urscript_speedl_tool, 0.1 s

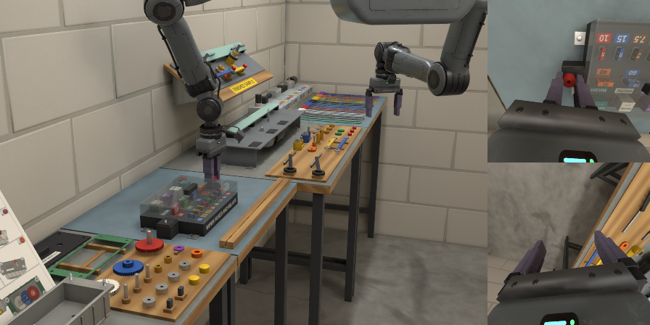R 486 435 2040, 0 100 0, -98 0 -21, 94. L -94 547 1667, 1 100 1, -47 1 -88, 24. Base. Camera 610, 0 29 96, 100 0 0

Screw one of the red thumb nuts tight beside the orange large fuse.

speedl(in_tool([0.000, 0.000, 0.000, 0.00, 0.00, 0.00]), a=5) # right
rq_move(0) # right
speedl(in_tool([-0.001, 0.000, 0.018, 0.00, 0.00, 0.00]), a=5) # left
rq_move(254) # left
set_base([0.000, 0.000, 0.00])
